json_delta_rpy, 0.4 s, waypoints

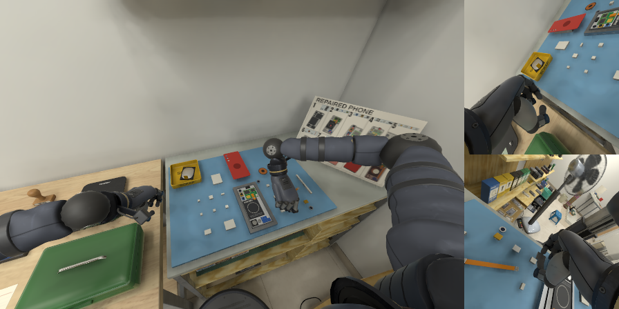R 367 -278 930, -5 0 -100, -99 -11 5, 5, tips 18 32 106, 18 61 108, 7 43 66, -10 41 59, -22 41 54. L 440 168 969, 0 0 -100, -90 43 0, 6, tips 18 -32 106, 18 -61 108, 7 -43 74, -10 -40 66, -21 -39 59. Base. Camera 131 -20 1459, 71 -18 -68, -24 -97 0

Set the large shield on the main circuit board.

{"right": {"position": {"x": 62.8, "y": 67.8, "z": 1.8}, "rotation": {"roll": -1.2, "pitch": -1.1, "yaw": -0.9}, "grip": 0.00, "thumb": {"thumb_x": 0.0, "thumb_y": 2.6, "thumb_z": -1.8}, "index": {"index_x": 0.6, "index_y": -4.0, "index_z": -1.9}, "middle": {"middle_x": 0.0, "middle_y": 0.0, "middle_z": -0.1}, "ring": {"ring_x": -0.2, "ring_y": 0.2, "ring_z": -0.1}, "little": {"little_x": 0.7, "little_y": -0.6, "little_z": 0.6}}, "left": {"thumb": {"thumb_x": 0.3, "thumb_y": -0.3, "thumb_z": 0.0}, "index": {"index_x": 0.0, "index_y": 0.1, "index_z": -0.1}, "middle": {"middle_x": 0.0, "middle_y": -0.4, "middle_z": -0.4}, "ring": {"ring_x": -0.1, "ring_y": -0.2, "ring_z": -0.5}, "little": {"little_x": 0.4, "little_y": 0.1, "little_z": 0.1}}}
